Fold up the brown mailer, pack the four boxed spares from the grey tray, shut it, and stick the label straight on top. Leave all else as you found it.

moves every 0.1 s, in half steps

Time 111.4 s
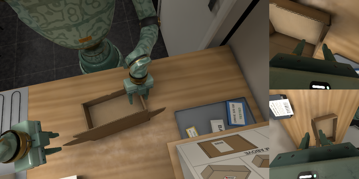C570 R430631254518598508467498594032e368604291 L493676299497593462592518535059e506656385

L532452506502484500493
L553476510506474500500
L567496513506468498495
L571500513506464498500
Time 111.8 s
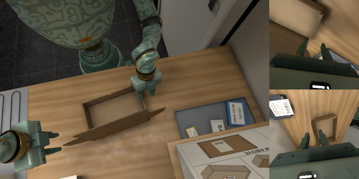C570 R430631254518598508467498594032e368604291 L501670301502593464586517548047e508654383

L569502511506464500497
L568502509504464500500
L570504507506464498497e518490497
L570506505506464498500
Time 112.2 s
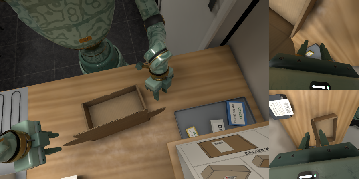C570 R430631254518598508467499594032e368604291 L519670303512595471567514573041e511653383

L568506501506464498500
L566508497504466498500
L565510495504466498500
L569510493504464498500
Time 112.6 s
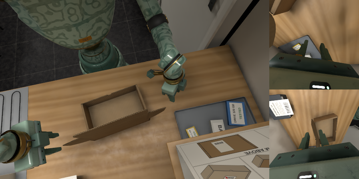C570 R430631254518598508467499594032e368604291 L534673303519596479545510589041e514650380

L567512491506464498500
L565512489506466498500
L565512489504466498500
L567512489504464498500
